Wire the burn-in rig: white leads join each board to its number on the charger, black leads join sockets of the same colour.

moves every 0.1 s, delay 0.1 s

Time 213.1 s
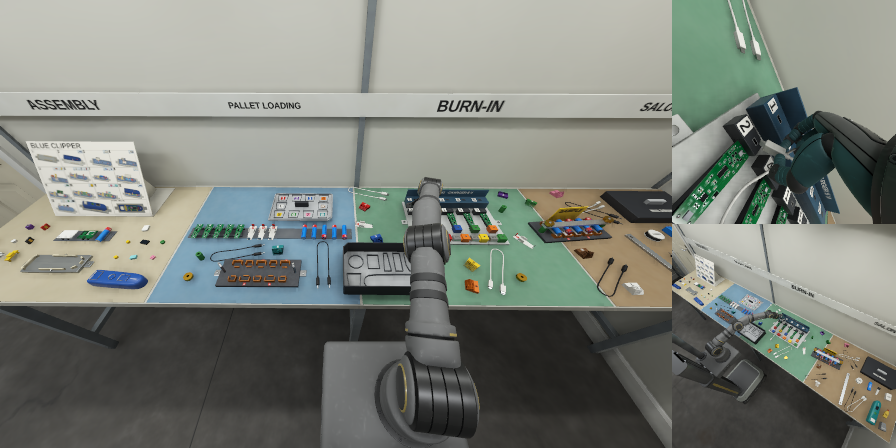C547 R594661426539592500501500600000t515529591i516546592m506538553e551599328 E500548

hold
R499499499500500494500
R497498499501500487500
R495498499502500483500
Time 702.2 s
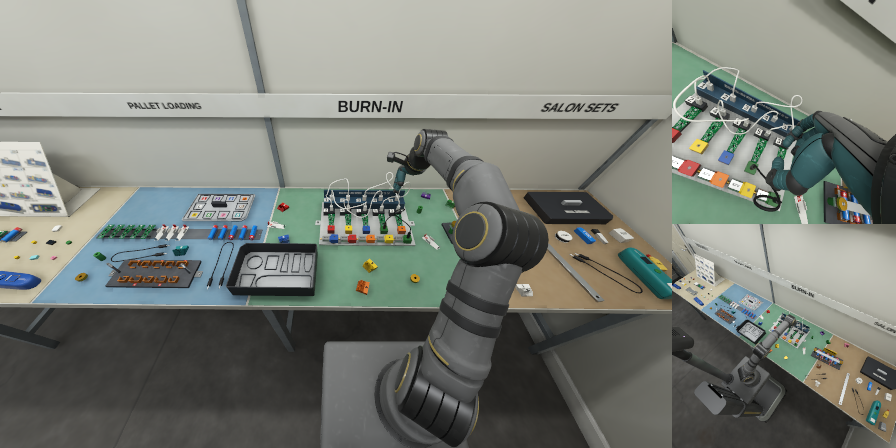C547 R549620399473594481529527592009t514524590i515555592m506536562e557562304 E500548

R506519497493547495500
R508515498498546493500
R510511499502545492500
R512505499506543491500
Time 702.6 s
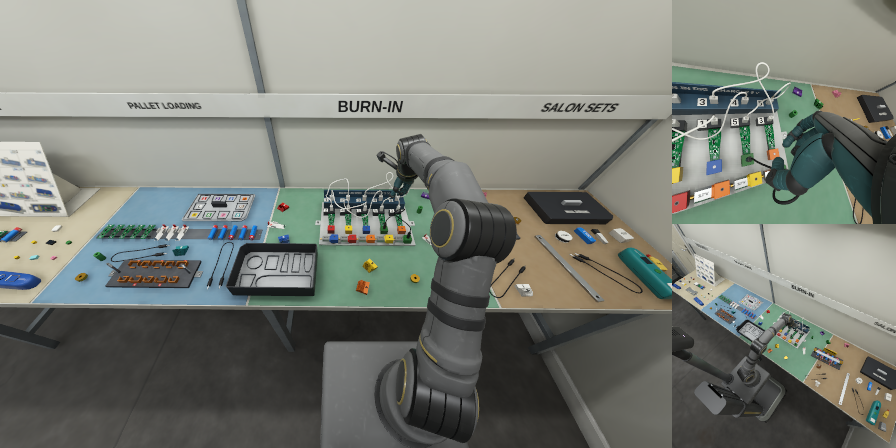C547 R552626398470595491575529559009t514524590i515555592m506536562e549562307 E500548

R513500500509541490500
R513495500512538490500
R512492501514535490500
R512488500515532490500
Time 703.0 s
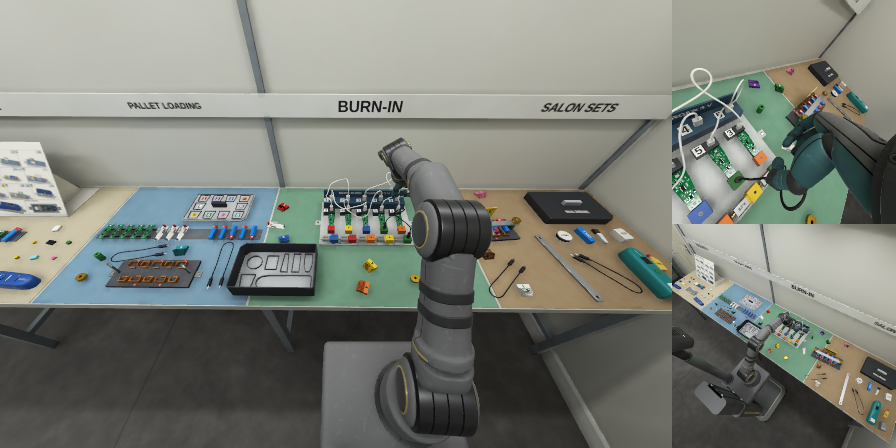C547 R556626399483597514597515518009t514524590i515555592m506536562e542562308 E500548

R511486500516529490500
R510485500516525491500
R509485501516521492500
R508486500515518493500
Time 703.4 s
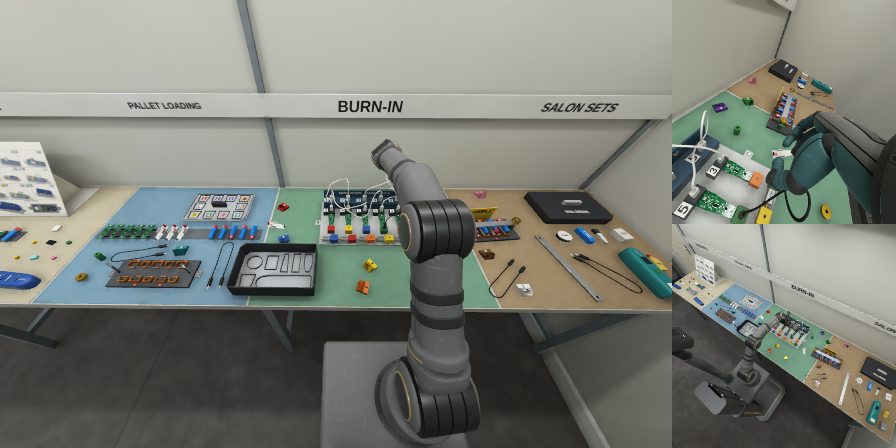C547 R561621400502593536599503485009t514524590i515555592m506536562e537562308 E500548

R506487500513515494500
R505489500511512495500
R504491500508509497500
R502494500506505498500e493500499
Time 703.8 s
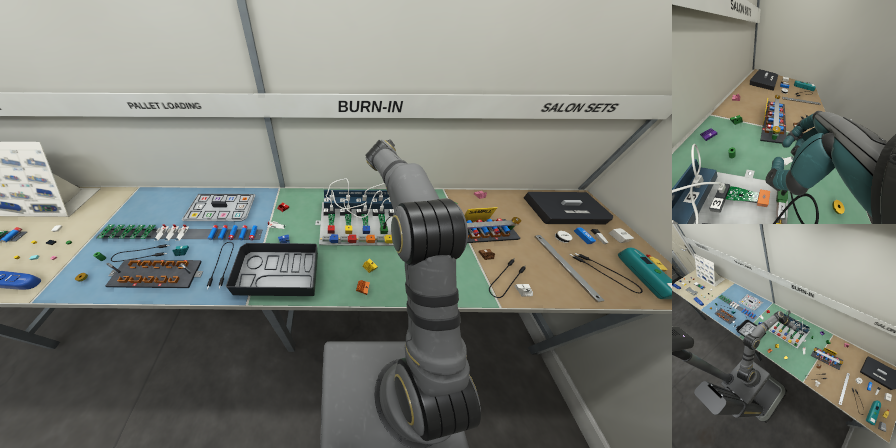C547 R563616400517586548595500468009t514524590i515555592m506536562e534562307 E500548

R501497500503503499500
hold
hold
hold
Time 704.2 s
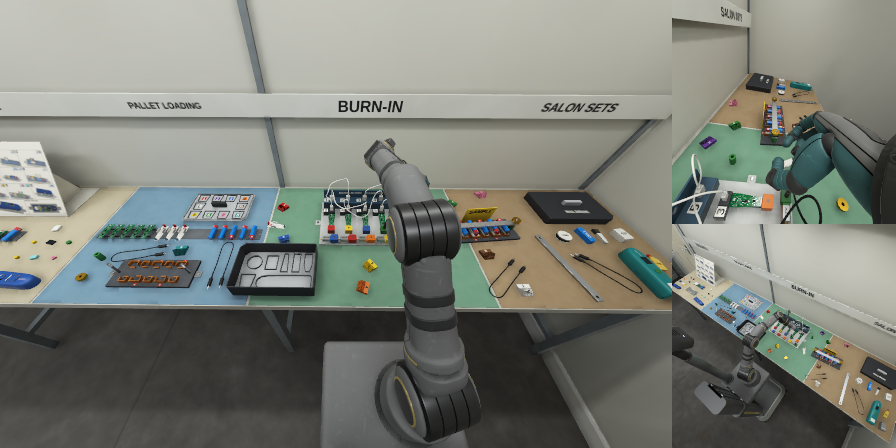C547 R564615400520584551593500464009t514524590i515555592m506536562e532562307 E500548

B500499496
B499496485
B497493471
B495490456
B494487444
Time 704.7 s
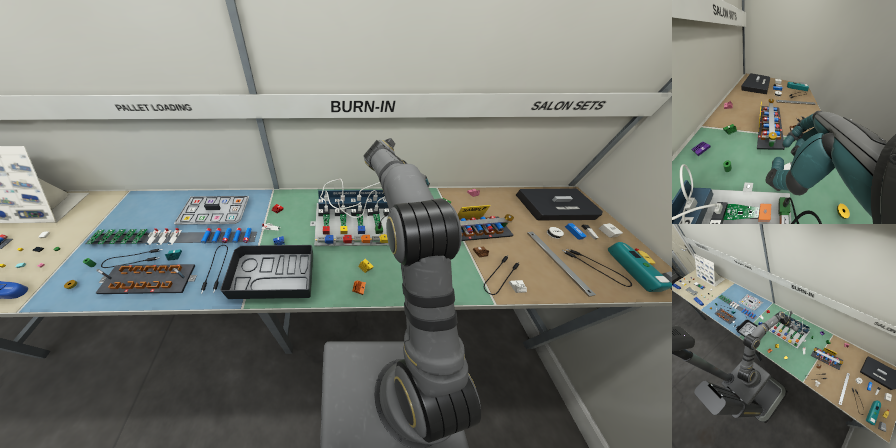C547 R564615400520584551593500464009t514524590i515555592m506536562e532562307 E500548

B493484434
B493483427
B492483424
R501499500 B492483424
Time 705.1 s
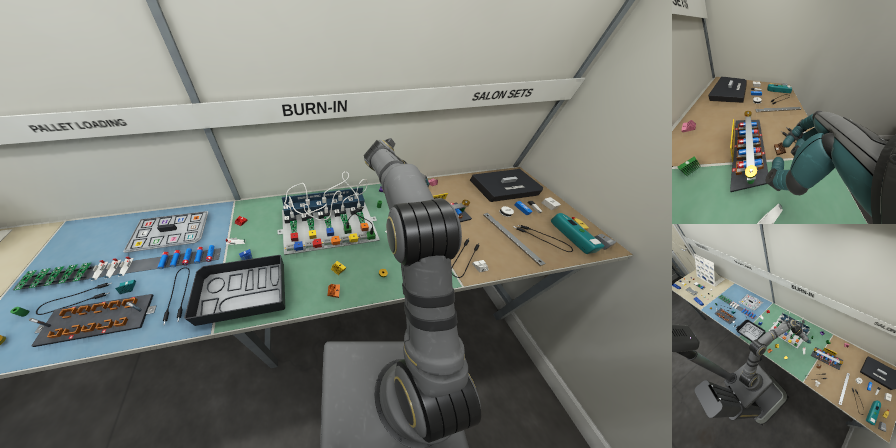C547 R564615400520584551593500464009t514524590i515555592m506536562e532562307 E500548

B492483427
B493484434
B494487443
B496490455
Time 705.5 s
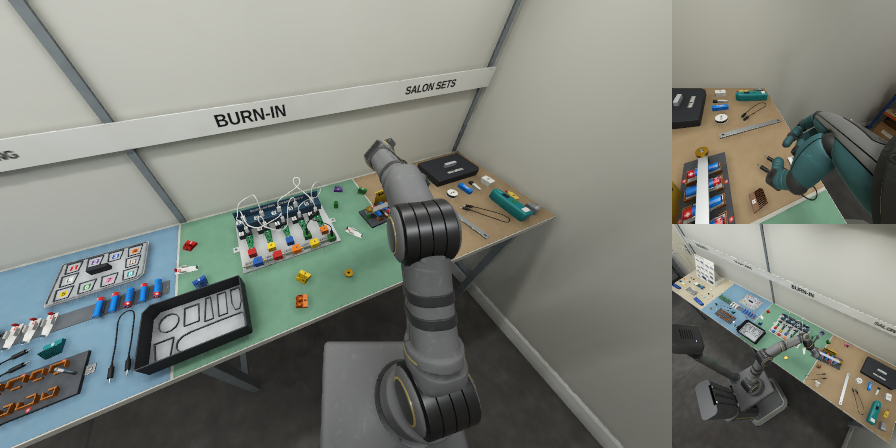C547 R564615400519584551593500464009t514524590i515555592m506536562e532562307 E500548

B497493469
B499496485
hold
hold
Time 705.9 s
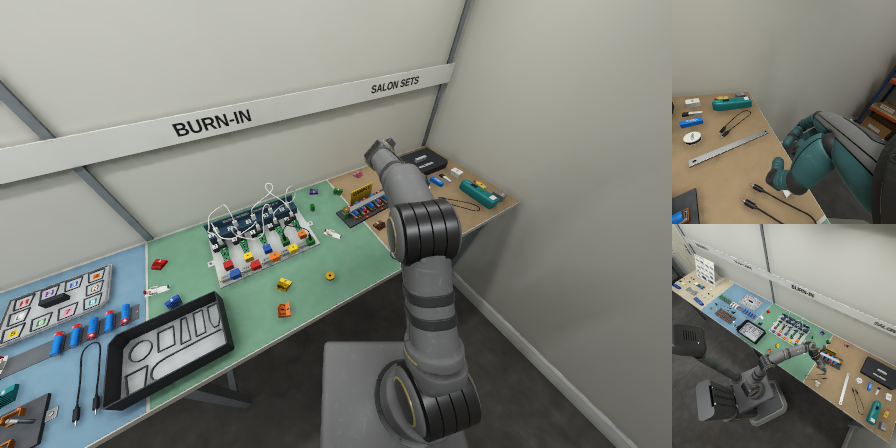C547 R564615400519584551593500464009t514524590i515555592m506536562e532562307 E500548

hold
hold
R501509500
R500520500
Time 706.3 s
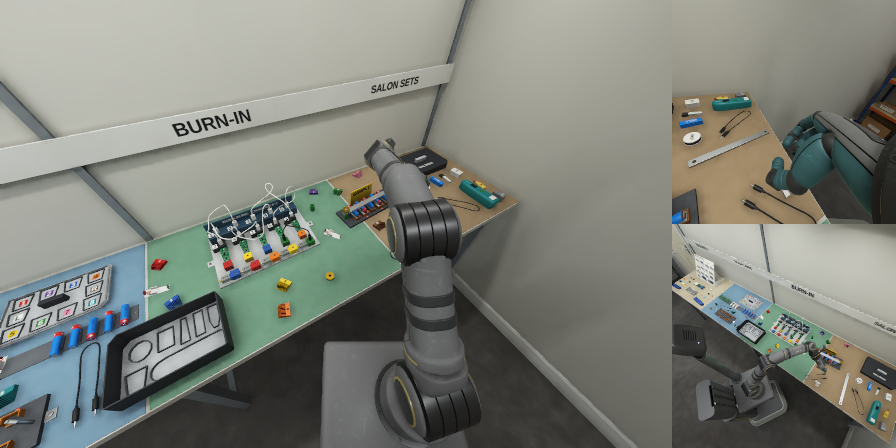C547 R564615400520584551593500464009t514524590i515555592m506536562e532562307 E500548

R499534500
R499543499
R499552499
R499557499
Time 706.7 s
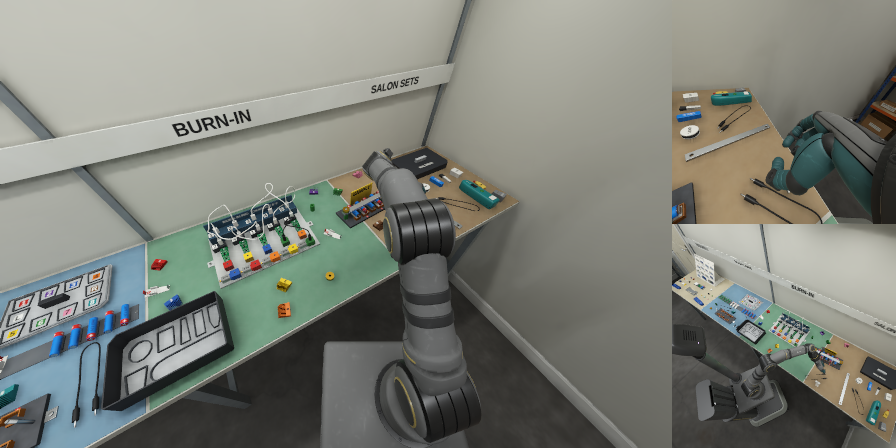C547 R563625400520584551593500464009t514524590i515555592m506536562e531564309 E500548

R499559499
R499557499
R499551499500499500500
R499542499
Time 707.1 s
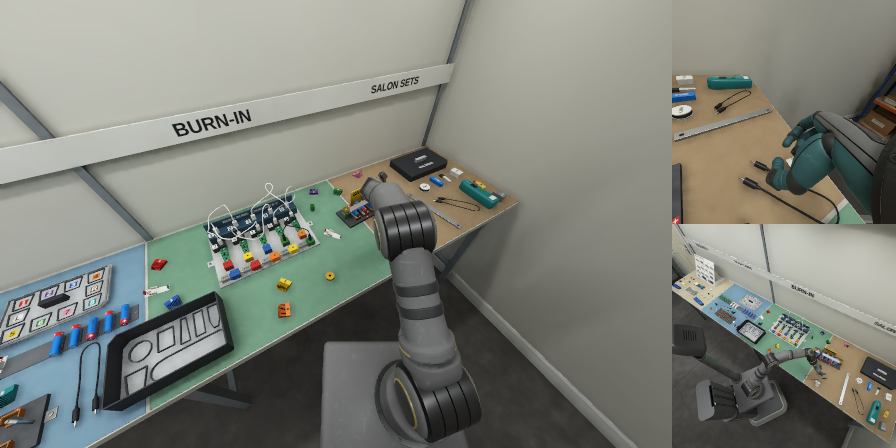C547 R563646400520584551593500464009t514524590i515555592m506536562e528571315 E500548

R500531499
R500521499
R500511500
R500505500
